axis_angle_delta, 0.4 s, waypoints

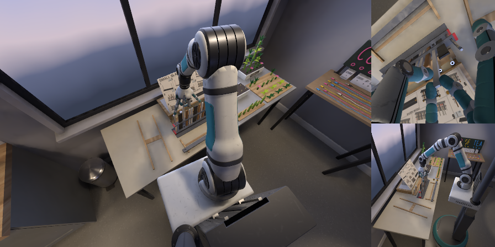R 561 -79 331, -2 2 -100, 98 18 -2, 15, tips 0 -13 142, 89 -29 145, 12 12 145, -12 10 144, -100 -33 140. Base. Camera 6 158 1015, 50 -22 -83, -41 -91 0

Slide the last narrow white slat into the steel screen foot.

position: 0.8 -0.5 -5.9; rotation: 0.40 0.48 0.78 2.6; gripper: 0.0; thumb: 0.0 -0.1 0.0; index: 0.0 0.0 0.0; middle: -0.5 -0.1 -0.2; ring: 0.5 -0.1 -0.2; little: 0.0 0.0 0.0
base: 0.0 0.0 0.0
